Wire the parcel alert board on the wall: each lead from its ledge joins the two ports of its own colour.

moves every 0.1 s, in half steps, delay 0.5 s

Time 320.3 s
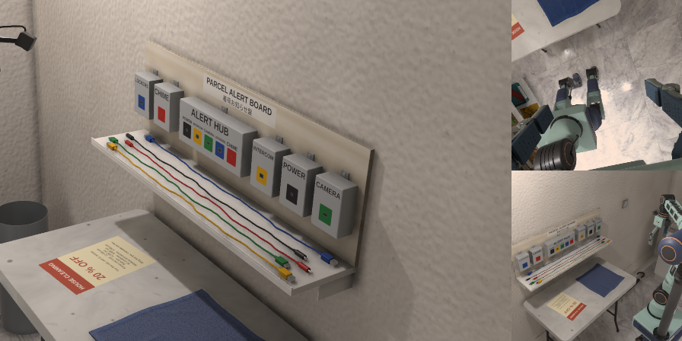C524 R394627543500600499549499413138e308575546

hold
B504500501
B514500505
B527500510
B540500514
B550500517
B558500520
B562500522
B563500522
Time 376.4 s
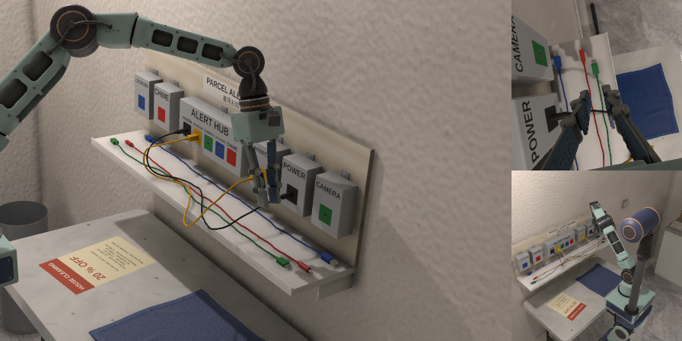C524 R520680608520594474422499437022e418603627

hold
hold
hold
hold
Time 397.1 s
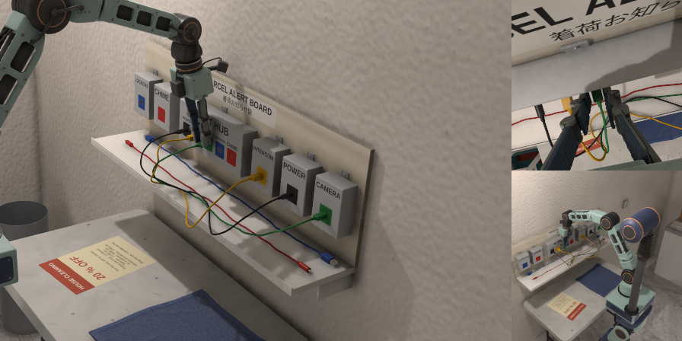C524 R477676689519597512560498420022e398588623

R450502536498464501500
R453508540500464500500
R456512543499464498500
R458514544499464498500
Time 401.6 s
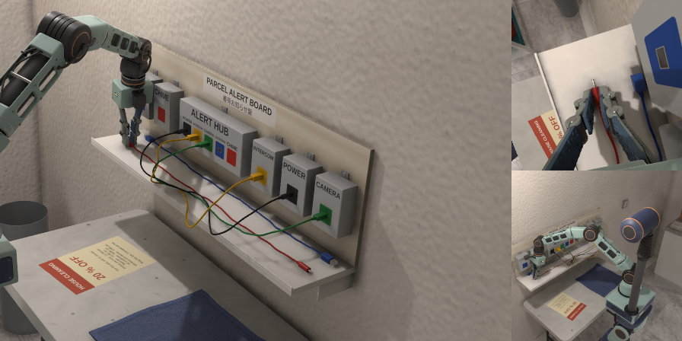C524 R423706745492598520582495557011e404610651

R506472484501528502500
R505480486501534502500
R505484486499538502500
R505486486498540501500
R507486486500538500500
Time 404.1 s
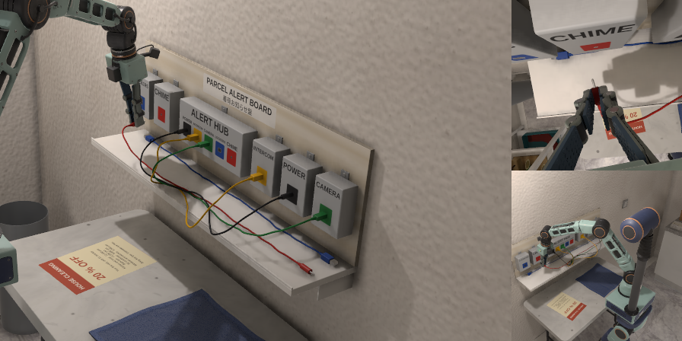C524 R431683728516598513566499425010e384593642

hold
hold
R504498501502502499500
R511496503501502498500
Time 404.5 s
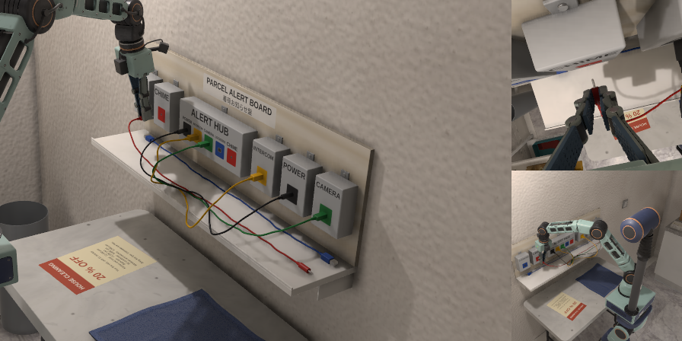C524 R437681731516598512560500420010e387597645

R514496505
R512500507
R511500510
R511500510
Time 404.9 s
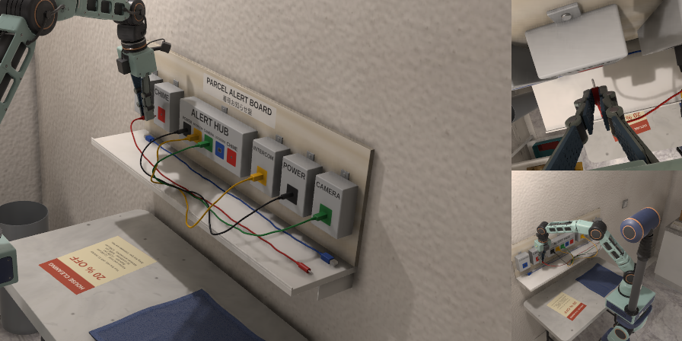C524 R437680732516598512560500420010e387597645

R510500508
R510500508
R508498506
hold
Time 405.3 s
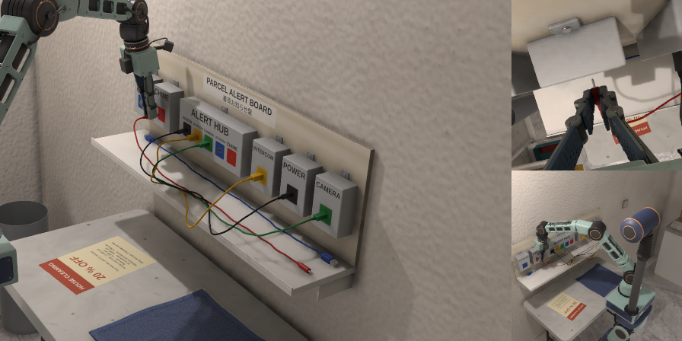C524 R440680733517598513560500420010e388598647

hold
hold
R508498506
R513498509503500497500
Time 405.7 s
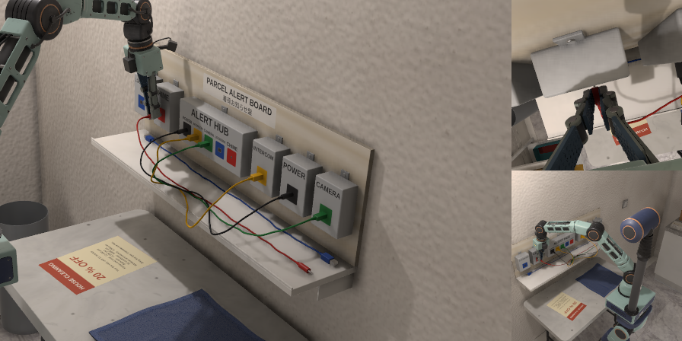C524 R441680734517598512560500420010e390600648

R515498510
R518498514
R523498515
R523498517505500495500
R521498515
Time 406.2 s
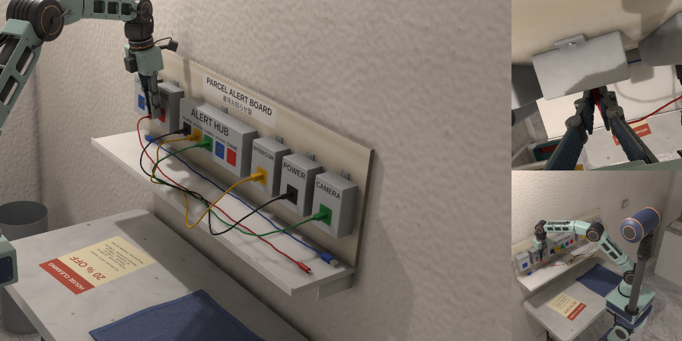C524 R442680735517598512560499420010e390601649

R518498512
R510498508
R505498503503500497500
R500498500
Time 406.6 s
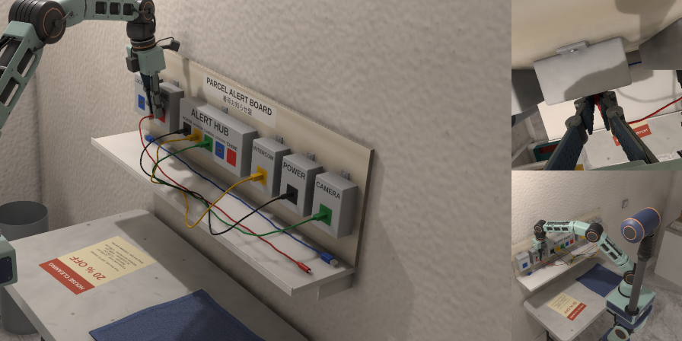C524 R443680736516598512560500420010e391602650

R499498498502500499500
R499498498
hold
hold
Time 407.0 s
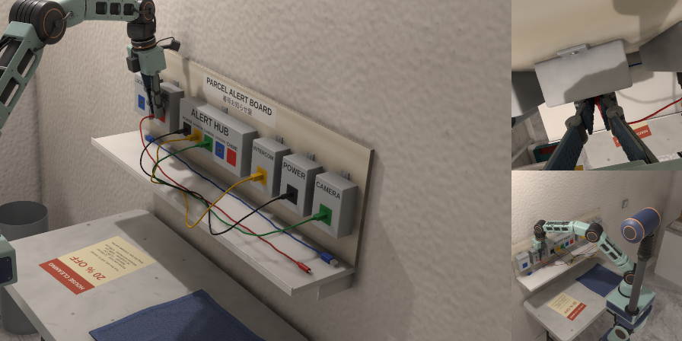C524 R443680736517598512560499420010e391602649

R498498499500500500511
hold
hold
R500500500
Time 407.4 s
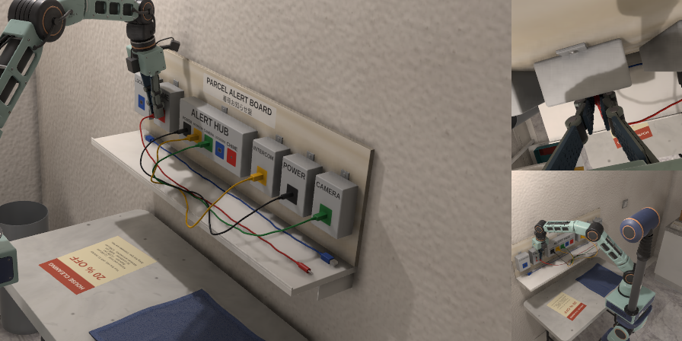C524 R443680736517598513560500420010e390601649

R499488496
R495464491500502500500
R500450469499508498500
R510454437499516498500
R524462411499524498500
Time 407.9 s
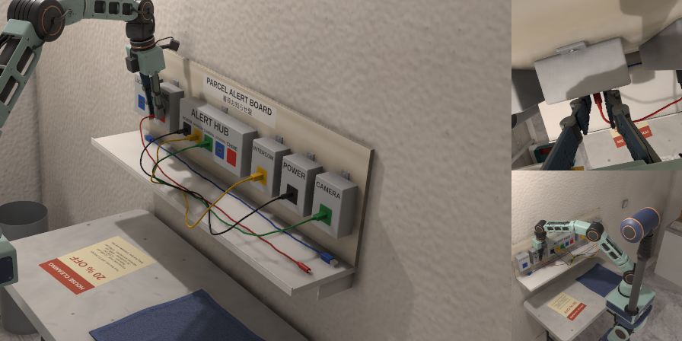C524 R443680735517598513560500420022e390600648

R536472397499530496500
R543482397497530497500
R548488400497532497500
R553492403499532496500
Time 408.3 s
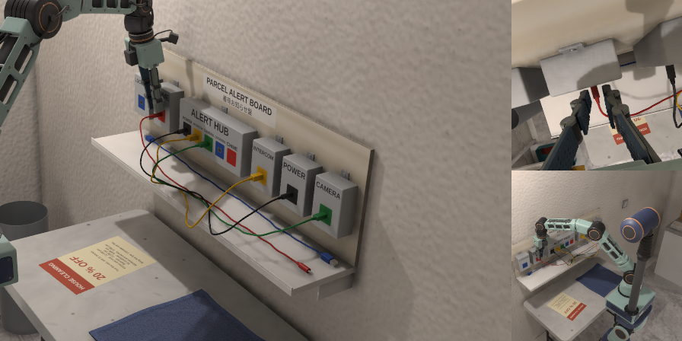C524 R443672731519597512557500418022e388595643

R555498404499532496500
R559502403497532495500
R562504407497532495500
R562502409499532496500
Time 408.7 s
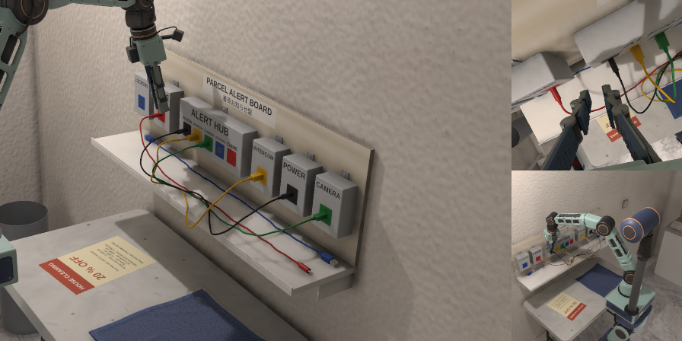C524 R451667709523597508538498407022e385587631

R562502407499532496500
R562504407498532494500
R560504409497532495500
R560504409497532497500
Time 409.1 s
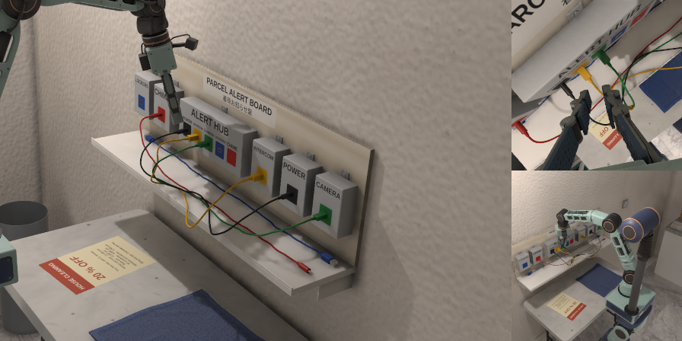C524 R464666688528596501515497401022e385583624

R562504409499532496500
R562504407498532494500
R562502407498532494500
R560502409498532494500
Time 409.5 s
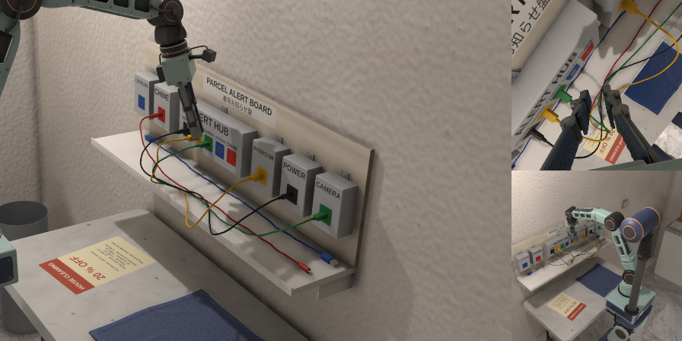C524 R478667668530595493490496401022e388583621

R562504407498532494500
R562506409499532496500e542522509
R565508410499532496500
R569514417498530494500
